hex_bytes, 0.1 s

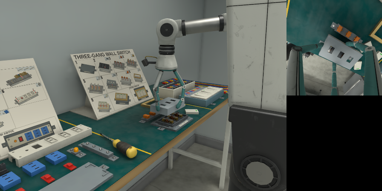R 88 283 862, 0 100 1, 60 0 80, 86, tips 0 -47 199, 45 26 199, -43 25 199. Base. Camera 359, 0 27 96, 100 -1 0

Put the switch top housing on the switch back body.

7D37FC867800800800975800800800800800800800800800800800800
